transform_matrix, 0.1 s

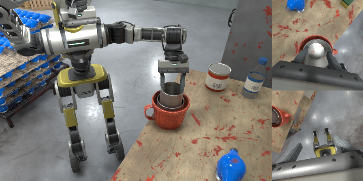R 341 20 347, 0 0 -100, 0 -100 0, 110. L 499 319 172, 38 -12 -92, -29 -96 0, 63. Camera 1076 -15 676, -75 24 -61, 31 95 0
right matrix: 1.000 0.000 0.000 0.341 0.000 -1.000 0.001 0.020 0.000 -0.001 -1.000 0.347; gripper: 0.110
left matrix: 0.877 -0.291 0.383 0.499 -0.267 -0.957 -0.115 0.319 0.400 -0.001 -0.917 0.172; gripper: 0.063

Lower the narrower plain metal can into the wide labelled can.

right matrix: 1.000 0.001 0.000 0.341 0.001 -1.000 0.000 0.020 0.000 0.000 -1.000 0.347
left matrix: 0.877 -0.291 0.383 0.500 -0.267 -0.957 -0.116 0.319 0.400 0.000 -0.917 0.135; gripper: 0.080
